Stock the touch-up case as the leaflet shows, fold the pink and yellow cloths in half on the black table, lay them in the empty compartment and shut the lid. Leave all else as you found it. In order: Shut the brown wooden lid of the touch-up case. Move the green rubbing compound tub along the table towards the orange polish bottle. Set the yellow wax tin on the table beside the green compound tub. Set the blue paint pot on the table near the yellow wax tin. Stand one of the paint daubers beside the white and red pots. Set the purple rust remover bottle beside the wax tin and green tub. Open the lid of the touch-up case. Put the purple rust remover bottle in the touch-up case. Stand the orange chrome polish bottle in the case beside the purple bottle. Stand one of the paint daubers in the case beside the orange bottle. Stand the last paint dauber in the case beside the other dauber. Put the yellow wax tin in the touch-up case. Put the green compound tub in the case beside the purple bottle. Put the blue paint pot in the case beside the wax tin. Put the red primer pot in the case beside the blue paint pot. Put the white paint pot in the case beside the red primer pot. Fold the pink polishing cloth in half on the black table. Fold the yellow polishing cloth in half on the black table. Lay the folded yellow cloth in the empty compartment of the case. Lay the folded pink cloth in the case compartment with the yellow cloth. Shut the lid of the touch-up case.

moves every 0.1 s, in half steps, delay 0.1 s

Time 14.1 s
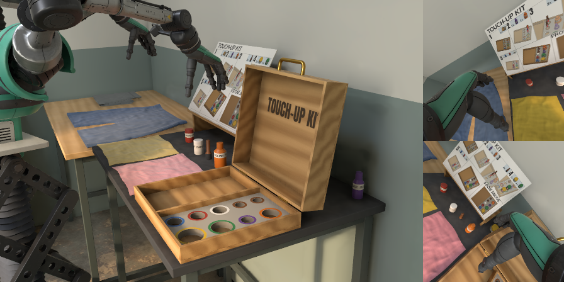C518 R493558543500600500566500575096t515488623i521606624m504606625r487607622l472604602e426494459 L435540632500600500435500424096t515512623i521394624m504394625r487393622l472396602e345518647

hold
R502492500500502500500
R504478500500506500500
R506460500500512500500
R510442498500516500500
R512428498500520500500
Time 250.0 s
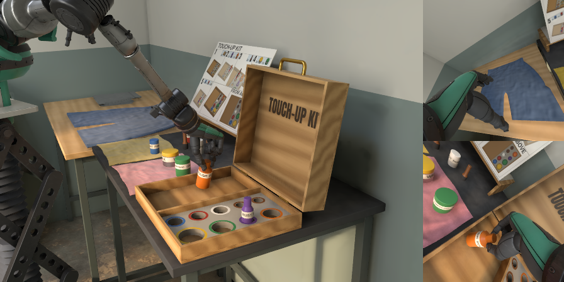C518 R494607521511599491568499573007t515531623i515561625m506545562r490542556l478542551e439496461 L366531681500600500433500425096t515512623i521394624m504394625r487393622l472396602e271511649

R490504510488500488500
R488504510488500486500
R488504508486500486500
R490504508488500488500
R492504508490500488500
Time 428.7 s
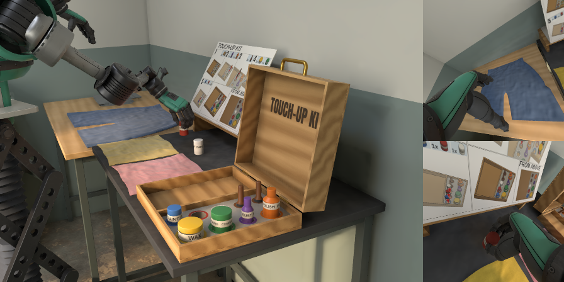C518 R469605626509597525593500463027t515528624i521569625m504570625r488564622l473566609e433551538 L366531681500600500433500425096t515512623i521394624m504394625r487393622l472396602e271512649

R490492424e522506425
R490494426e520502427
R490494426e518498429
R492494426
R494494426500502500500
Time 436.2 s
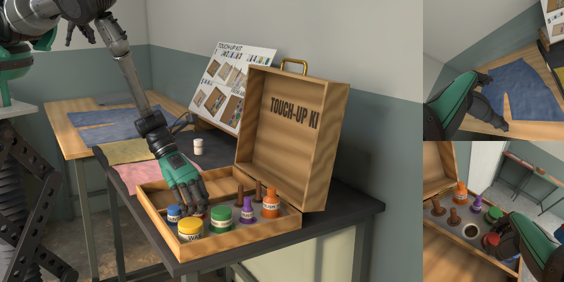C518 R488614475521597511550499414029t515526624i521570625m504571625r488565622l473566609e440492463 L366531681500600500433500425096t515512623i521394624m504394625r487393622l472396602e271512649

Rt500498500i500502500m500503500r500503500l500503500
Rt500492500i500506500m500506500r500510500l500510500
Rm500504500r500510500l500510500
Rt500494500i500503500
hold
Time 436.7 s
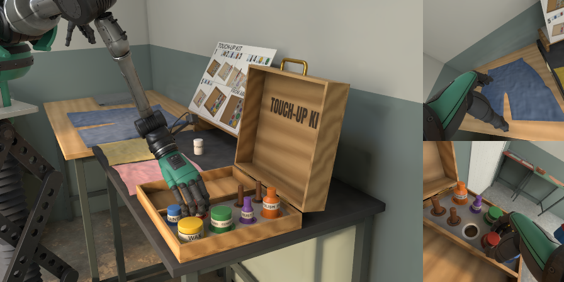C518 R488614475521597511550500414042t515520624i521576625m504577625r488575622l472577610e440492463 L366531681500600500433500425096t515512623i521394624m504394625r487393622l472396602e271512649

hold
hold
hold
R500486498
R500474500
R498458504
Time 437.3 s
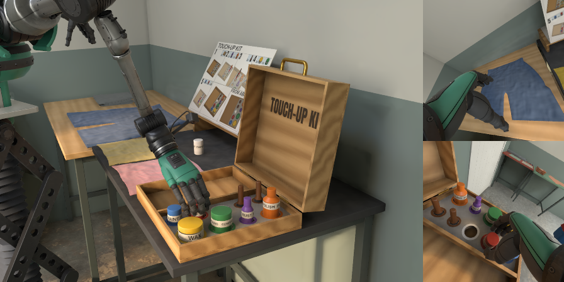C518 R488612475521597511550499414045t515517624i521577625m504577625r488577622l472579609e440491464 L366531681500600500433500425096t515512623i521394624m504394625r487393622l472396602e271512649

R496452512500498500500
R495454530498494502500
R490464552496488504500
R488476570496484504500
R488486580496482504500
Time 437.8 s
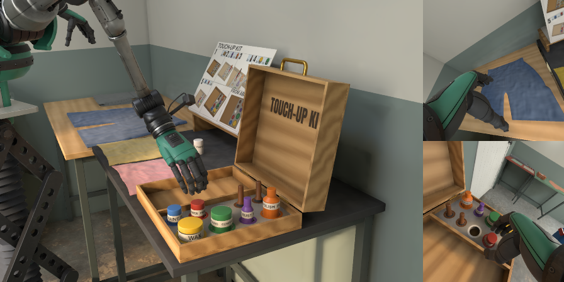C518 R486602482518598511555499417045t515517624i521577625m504577625r488577622l472579609e438483464 L366531681500600500433500425096t515512623i521394624m504394625r487393622l472396602e271512649

R486490584496482504500
R486490584496482504500
R486490582496482502500
R486490582496482502500
R486492582496482504500
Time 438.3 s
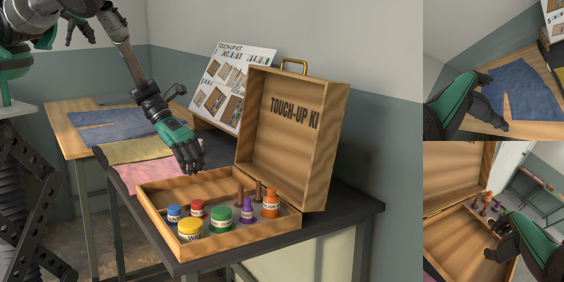C518 R483599504514599509568497427045t515517624i521577625m504577625r488577622l472579609e440488464 L366531681500600500433500425096t515512623i521394624m504394625r487393622l472396602e271512649

R490492584498484504500
R494496584498484504500
R498498582498484502500
R500502582496486502500
R502502584496486502500
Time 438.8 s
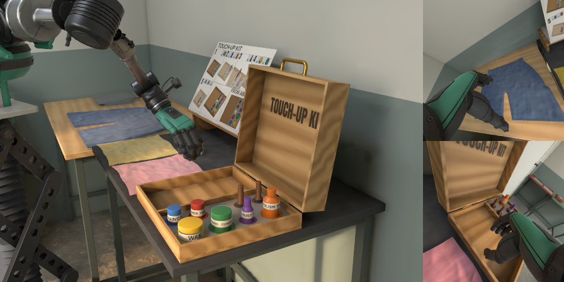C518 R481598525510599508578497437045t515517624i521577625m504577625r488577622l472579609e443504465 L366531681500600500433500425096t515512623i521394624m504394625r487393622l472396602e271512649

R504502584498486504500
R504502584498486502500
R504502584498486502500
R502504584496486502500
R504502584496486502500
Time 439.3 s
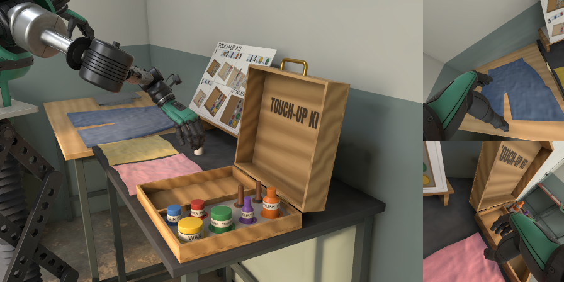C518 R481598547506600506585498448045t515517624i521577625m504577625r488577622l472579609e444529474 L366531681500600500433500425096t515512623i521394624m504394625r487393622l472396602e271512649

R504502584498486502500
R502504584498486502500
R502504584498486502500
R502502582498486502500
R504502584498486502500
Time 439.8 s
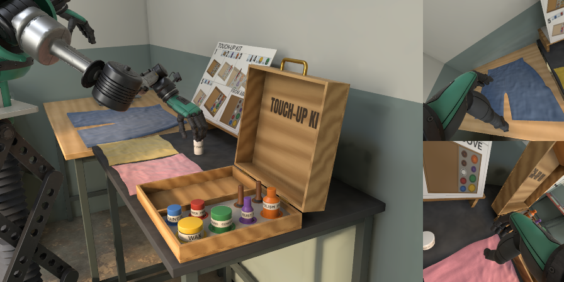C518 R482599569503600503591498459045t515517624i521577625m504577625r488577622l472579609e444543491 L366531681500600500433500425096t515512623i521394624m504394625r487393622l472396602e271512649

R503504586498486502500
R503504586498486502500
R504510582498486502500
R506518576498488502500e496502572
R504524566498492502500
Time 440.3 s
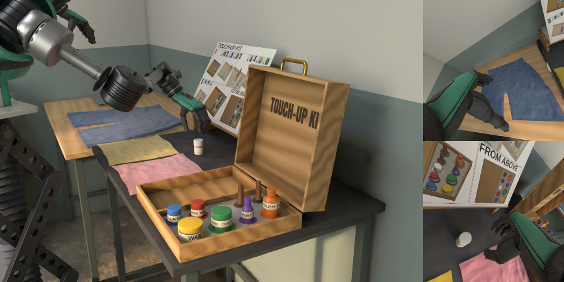C518 R483601590500600500596500471045t515517624i521577625m504577625r488577622l472579609e443548511 L366531681500600500433500425096t515512623i521394624m504394625r487393622l472396602e271512649

R504524554500494500500
R503520538500496500500
R503514524
R502506512500498500500
hold
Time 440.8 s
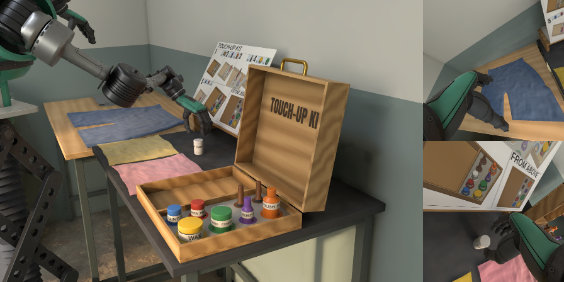C518 R484606602500600499597500475045t515517624i521577625m504577625r488577622l472579609e441549524 L366531681500600500433500425096t515512623i521394624m504394625r487393622l472396602e271512649

hold
R500500498
hold
hold
R500502500t500498500i500502500m500502500r500502500l500502500
R500506500
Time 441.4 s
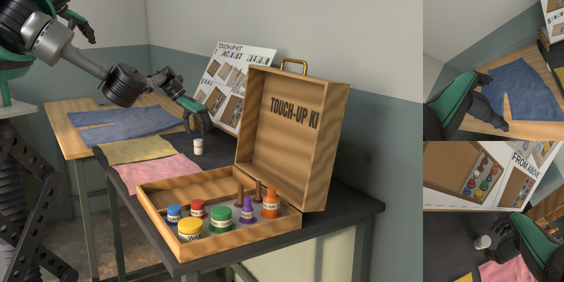C518 R484607602500600499597500475045t515517624i521577625m504577625r488577622l472579609e441549524 L366531681500600500433500425096t515512623i521394624m504394625r487393622l472396602e271512649

R500512500t500498500l500502500
R500516500
R500518498
R502520498502502500500
R502520500
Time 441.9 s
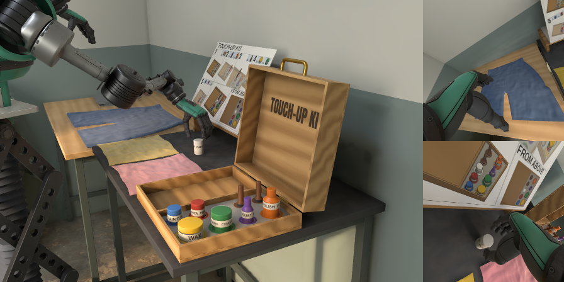C518 R484610601500600499597500475049t515515624i521578625m504579626r487579622l472581609e440550525 L366531681500600500433500425096t515512623i521394624m504394625r487393622l472396602e271512649

R500520500
R500518498
R500516500
R500510500
R500506500
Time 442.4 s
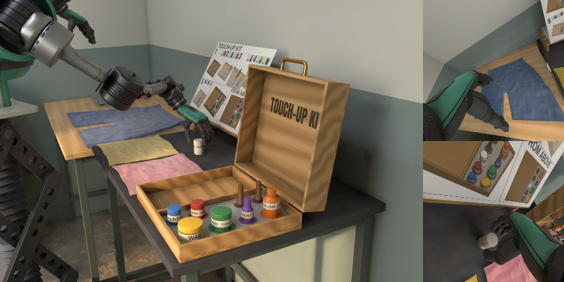C518 R484615602500600500597500475049t515515624i521578625m504579626r487579622l472581609e439551526 L366531681500600500433500425096t515512623i521394624m504394625r487393622l472396602e271512649

R500504500
hold
hold
R500498500
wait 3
R500498498
hold
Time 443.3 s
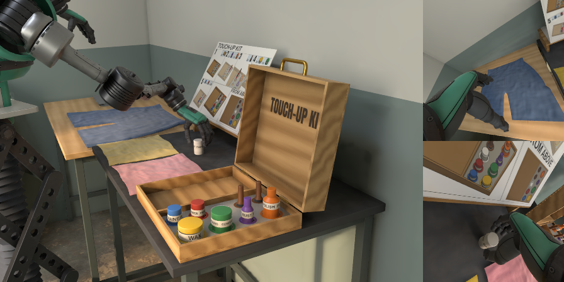C518 R484616601500600500597500475049t515515624i521578625m504579626r487579622l472581609e439551526 L366531681500600500433500425096t515512623i521394624m504394625r487393622l472396602e271512649

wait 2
Rt500506500i500495500m500494500r500494500l500496500
Rt500512500i500489500m500488500r500489500l500490500
Rt500512500i500489500m500488500r500488500l500489500
Rt500503500i500499500m500499500r500495500l500494500
Rt501507498i500498499m500500499r500497500l500496500
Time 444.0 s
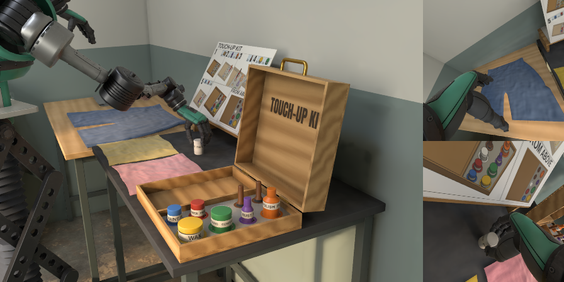C518 R484616601500600500597500475030t515524624i521570625m504569626r487569622l472572610e439551526 L366531681500600500433500425096t515512623i521394624m504394625r487393622l472396602e271512649

Rt501513496i500494498m500499498
Rt501515496i500492498m500497498
Ri499490498m500496499r500499500l500498500
Rr500499500
Rr500499500
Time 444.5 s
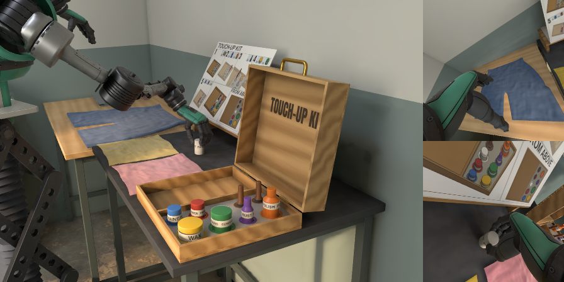C518 R484616601500600500597500475027t515528623i521571625m504569624r488566622l472568610e439551526 L366531681500600500433500425096t515512623i521394624m504394625r487393622l472396602e271512649

Rt502513497i500489498m500496499r500499500
hold
hold
R498490498
R496478494
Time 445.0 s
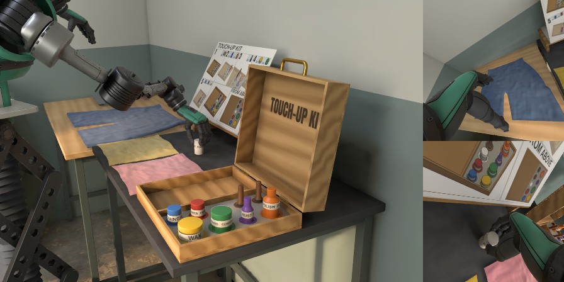C518 R484616601500600500597500475027t515527624i521570625m504569625r488565622l472567610e439551526 L366531681500600500433500425096t515512623i521394624m504394625r487393622l472396602e271512649

R492464488
R491456482
R489456472500502498500
R491464458500504498500e517488456
R494476444500506500500
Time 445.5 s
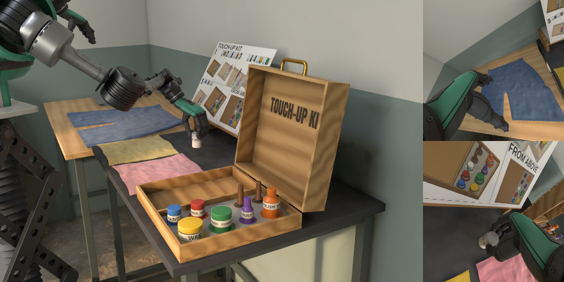C518 R482607598500600501597500474027t515527624i521570625m504568625r488565622l472567610e441550520 L366531681500600500433500425096t515512623i521394624m504394625r487393622l472396602e271512649

R496484434500506502500
R498490430500508502500
R498494428498508500500
R498494430498508500500
R496494430500508500500
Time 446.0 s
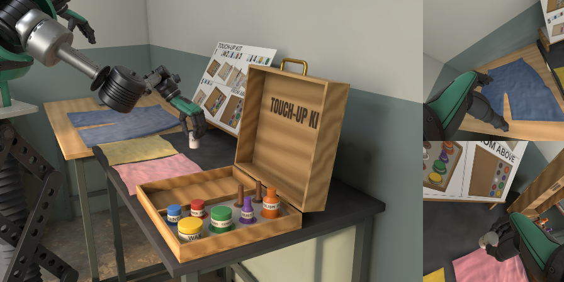C518 R481603581500600501595500468027t515527624i521570625m504568625r488565622l472567610e444548504 L366531681500600500433500425096t515512623i521394624m504394625r487393622l472396602e271512649

R496494430500508500500
R498494430500508500500
R498494430498508502500
R498494430498508502500
R498494430500506500500e502456442
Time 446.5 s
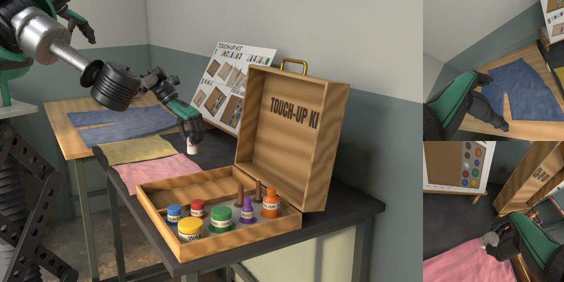C518 R481602563500600501592500461027t515527624i521570625m504568625r488565622l472567610e444542488 L366531681500600500433500425096t515512623i521394624m504394625r487393622l472396602e271512649

R498494430500506500500e502450444
R500494430500508500500e501446450
R502494432500510500500
R506496432500512500500
R510498432498514502500
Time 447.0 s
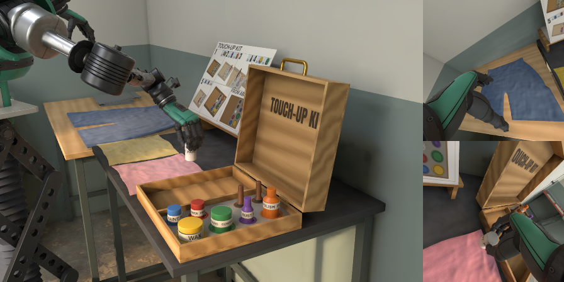C518 R480600545501600501589500455027t515527624i521570625m504568625r488565622l472567610e444529474 L366531681500600500433500425096t515512623i521394624m504394625r487393622l472396602e271512649

R516498432500518500500
R518498433500520500500
R520498433500520500500
R520498433498518500500
R520498433498518500500
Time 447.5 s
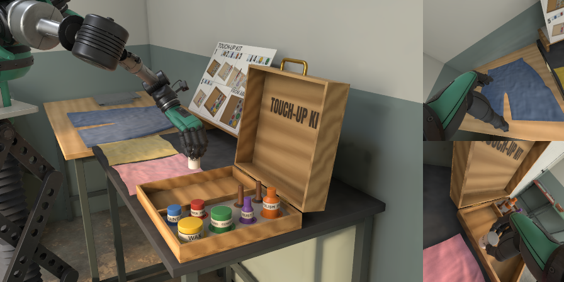C518 R484600527500600501581500442027t515527624i521570625m504568625r488565622l472567610e443515467 L366531681500600500433500425096t515512623i521394624m504394625r487393622l472396602e271512649

R520500433500520500500
R522498433500520500500
R522498433500520500500
R522498433500520500500
R522500433500518500500
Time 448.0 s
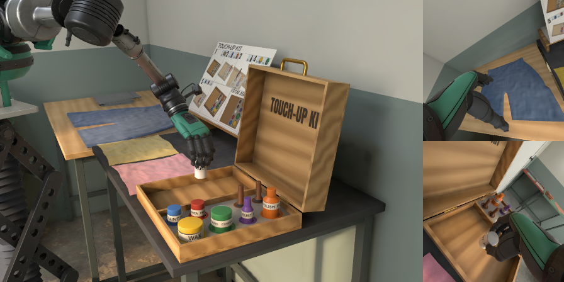C518 R490600510501600501570500429027t515527624i521570625m504568625r488565622l472567610e443502465 L366531681500600500433500425096t515512623i521394624m504394625r487393622l472396602e271512649

R524500435498516500500
R526500435498514502500
R528500435500512500500
R530502437500508500500
R532506437500506500500
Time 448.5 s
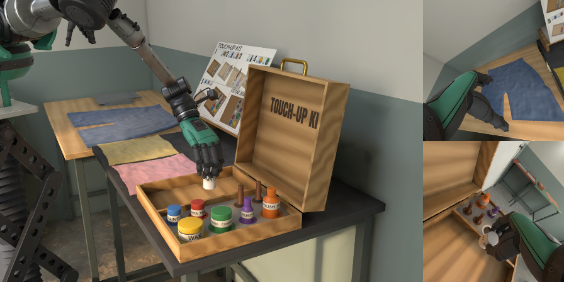C518 R496600493500600500559500419027t515527624i521570625m504568625r488565622l472567610e441494465 L366531681500600500433500425096t515512623i521394624m504394625r487393622l472396602e271512649

R532510441500506500500
R521518459500506500500
R511524480
R504524494
R502518500
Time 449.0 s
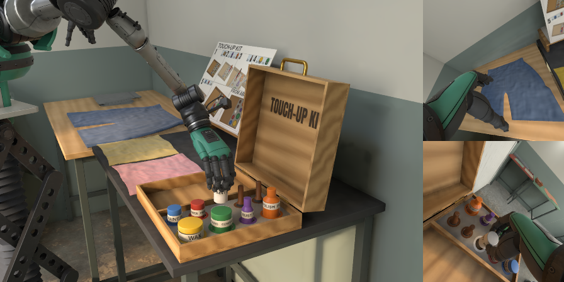C518 R502604481500600501555500417027t515527624i521570625m504568625r488565622l472567610e441495465 L366531681500600500433500425096t515512623i521394624m504394625r487393622l472396602e271512649

R500510500
hold
hold
hold
R498500500498500498500
R496502502
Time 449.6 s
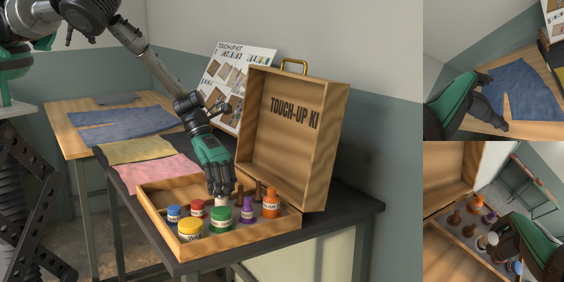C518 R503607480500600500555500417027t515527624i521570625m504568625r488565622l472567610e442497465 L366531681500600500433500425096t515512623i521394624m504394625r487393622l472396602e271512649

R494504502498500498500
R496504502
R496504502498500498500
R498506502
R498508500
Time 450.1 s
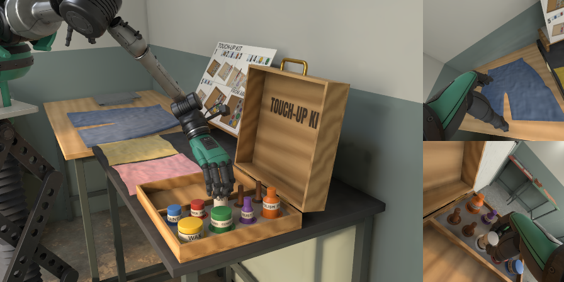C518 R502608481502600499555498417027t515527624i521570625m504568625r488565622l472567610e442498465 L366531681500600500433500425096t515512623i521394624m504394625r487393622l472396602e271512649

R500510500
R500510500
R500508500
R500506500
R500508500i499489497
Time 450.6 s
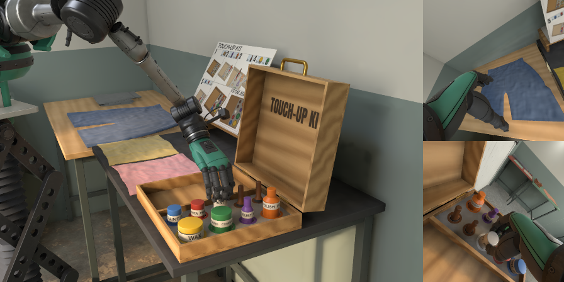C518 R502610481502600499555498417027t515527624i521570625m504568625r488565622l472567610e442501465 L366531681500600500433500425096t515512623i521394624m504394625r487393622l472396602e271512649

R500508500
R500508500
R500508500
R500508500
R500508500
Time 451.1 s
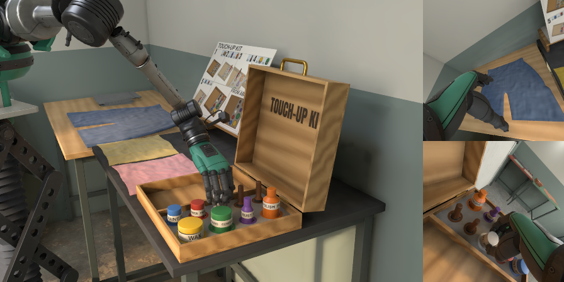C518 R502613481502600499555498417027t515527624i521569625m504568625r488565622l472567610e442503465 L366531681500600500433500425096t515512623i521394624m504394625r487393622l472396602e271512649

R500508500
R500506500
R500498500
hold
R500500500
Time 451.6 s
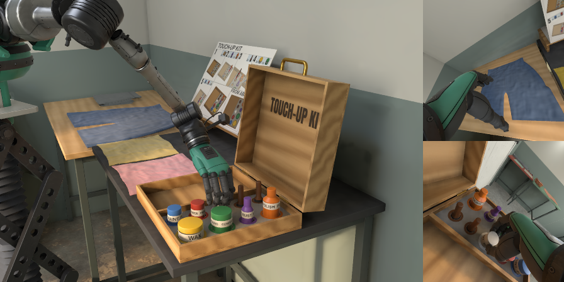C518 R502614481503600499555497417027t515527624i521569625m504568625r488565622l472567610e442504465 L366531681500600500433500425096t515512623i521394624m504394625r487393622l472396602e271512649

hold
hold
hold
Rt502511498i499491498
Rt501504499i500497499m500499500
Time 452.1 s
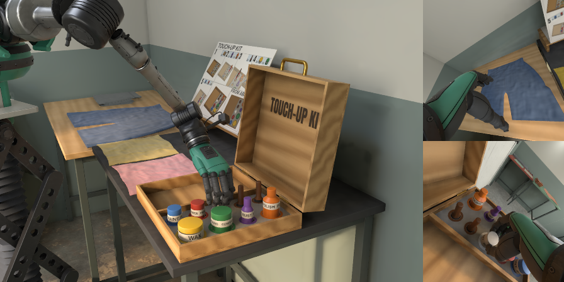C518 R502614481502600499555497417027t515527624i521569625m504568625r488565622l472567610e442504465 L366531681500600500433500425096t515512623i521394624m504394625r487393622l472396602e271512649

Rt500499500i500501500m500501500
Ri500501500r500502500l500502500
Rt500499500i500502500m500502500r500503500l500503500
Rt500498500i500502500m500503500r500503500l500503500
Rt500494500i500505500m500505500r500506500l500506500
Rt500493500i500505500m500505500r500510500l500510500
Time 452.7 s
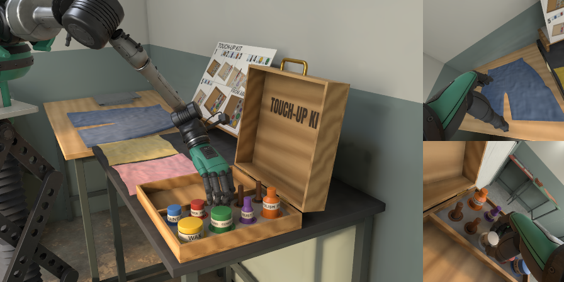C518 R502614481502600499555498417032t515525624i521572625m504571625r488567622l472570610e442504465 L366531681500600500433500425096t515512623i521394624m504394625r487393622l472396602e271512649

Ri500503500m500504500
Rt500497500
hold
hold
hold
R500492500 L506504498496496498500t500495501i500505501m500505500r500505500l500503502
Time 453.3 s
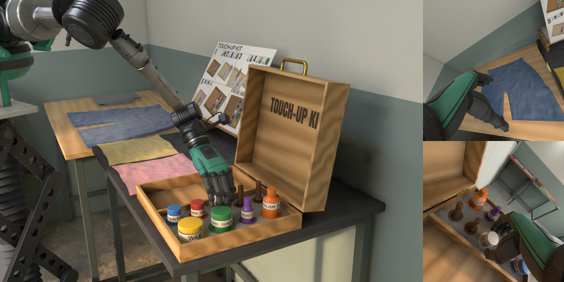C518 R502614481502600499555498417044t514517624i521577625m504576625r487577622l472579610e442504465 L366531681500600500433500425096t515512623i521394624m504394625r487393622l472396602e271512649

R500480500 L514508494492492494500t500490501i500510501m500511500r500511500l500508504
R500466500 L524516491486486490500t500489501i500513501m500512500r500512500l500509504
R498458502 L530520489482482487500t500487500i500512500m500512500r500512500l501508504
R496458508500498502500 L536524487478478485500t500488500i500511500m500512500r500512500l501506503
R496462516500496502500 L542524485474474485500t500491500i500504500m500503500r500506500l500506502
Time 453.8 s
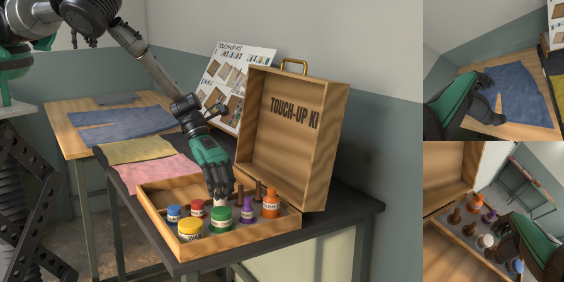C518 R501607481502600499555497417044t514517624i521577625m504576625r487577622l472579610e442498465 L371535679508599490442496419072t515497624i521411626m504409625r488409622l472406607e273514650

R491468530500492502500 L543526483472474485500t500498500m500501500r500501500
R489474542500488500500 L543528481474474485500t500496500i500502500m500501500r500502500l500503500
R484482554500486500500 L543526483474474485500t501483499i500509500m500506500r500502500
R484486560500486500500 L541524483474472487500t499500500i500501500m500502500l499497499
R482490559500486502500 L541526481474472489500t500505500i500499500m500501500l499497499
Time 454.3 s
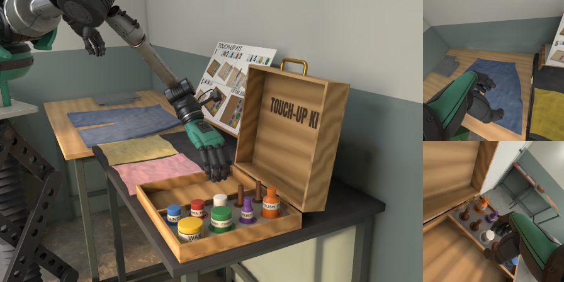C518 R499600491502600499563498422044t514517624i521577625m504576625r487577622l472579610e441493465 L383541674525592471461482410050t516482624i521419626m504416625r488415622l473416611e280519652

R482492559500484502500 L541526481474472489500
R482492558500484502500 L541524479474472489500
R484492558502486500500 L539524481474472489500t500501500
R482492558502486500500 L537526479474472491500
R482492558500486500500 L537524479474472491500
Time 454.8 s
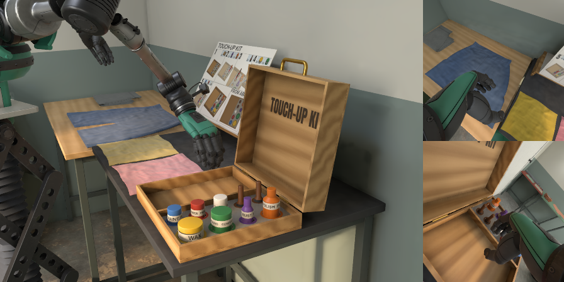C518 R494598506501600499572499431044t514517624i521577625m504576625r487577622l472579610e442497465 L394548668542581459482464409060t515490624i521416626m504415625r488415622l473416611e287524652

R482492558500484502500 L537524479474472493500
R484492558500484502500 L537526479474472493500
R484490558500486502500 L537526477474472495500
R484492558502486500500 L535524477472470495500
R484492556502486500500 L533524477472470495500
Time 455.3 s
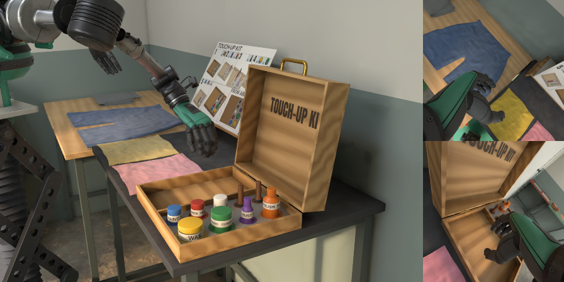C518 R490595521500600499581499441044t514517624i521577625m504576625r487577622l472579610e443506466 L404554663558568455502444417060t515491624i521416626m504415625r488415622l473416611e295529652

R484494552500484500500 L533524477474472495500
R487496550500482500500 L533524475476472497500
R489498548500480500500 L531524473474472499500
R489498548500476502500 L529524473474470499500
R491500550500472500500 L529524475474470499500
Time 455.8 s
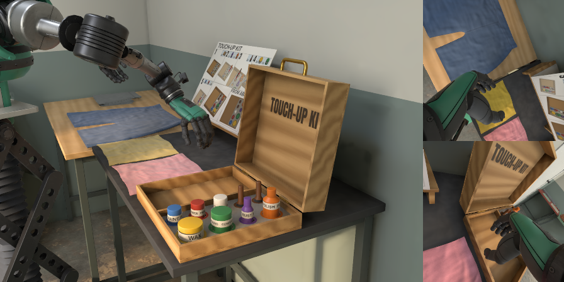C518 R486594535500600499589500455044t514517624i521577625m504576625r487577622l472579610e444516468 L413560656571556457519426436060t515491624i521416626m504415625r488415622l473416611e302535650

R491500550502470500500 L529524473476470501500
R491502548502470500500 L527524471474472501500
R493502546500470500500 L527524471474472501500
R493504546500470500500 L525524471476470501500
R495504544500470500500 L525524469476470503500
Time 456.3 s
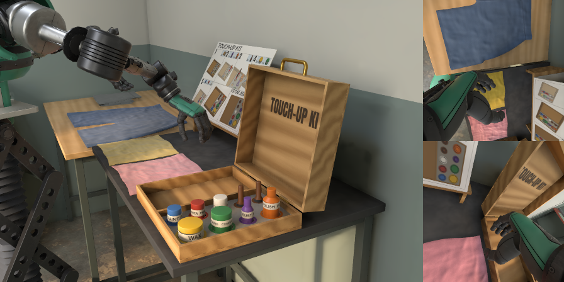C518 R484595547500600499598500480044t514517624i521577625m504576625r487577622l472579610e444523471 L421566649581547465534414461060t515491624i521416626m504415625r488415622l473416611e308540647

R493504544500472500500 L523522469476470505500
R493502542500472500500 L521522467476470505500
R493502538502470500500 L521522467476472505500
R495502532502470500500 L519522465476472505500
R497502526500470500500 L519520465476470505500
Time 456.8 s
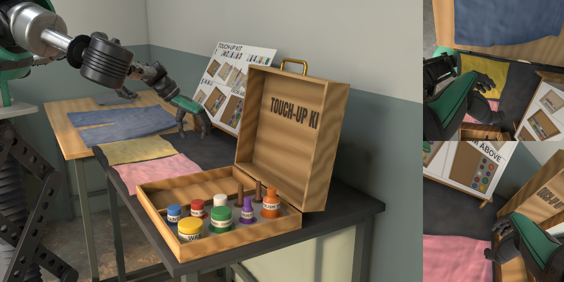C518 R483596558500600500600500507044t514517624i521577625m504576625r487577622l472579610e444527474 L427572642587545478544411491060t515491624i521416626m504415625r488415622l473416611e315545643

R497502522500470500500 L517522462476470507500
R497502518500470500500 L517522462476472507500
R498502516502472500500 L515520460478472509500
R496502516502472500500 L515518458478472509500
R496502516500470500500 L513518458478470509500
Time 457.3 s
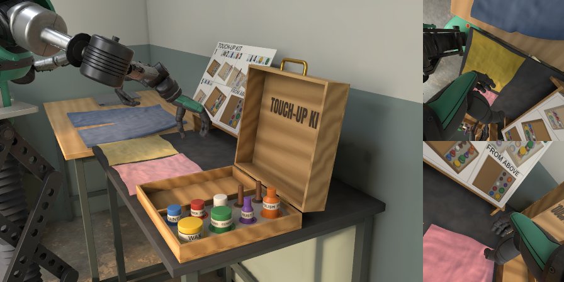C518 R482597563500600500595500533044t514517624i521577625m504576625r487577622l472579610e444526473 L432577632587548492548415522060t515491624i521416626m504415625r488415622l473416611e321550638

R496502514500470500500 L513518458478470509500
R498502512500472500500 L511518458478472509500e523520471
R498504512500472500500 L511516454478472511500
R498504510500470500500 L509516454480472511500
R496504508500470500500 L507516454480472511500
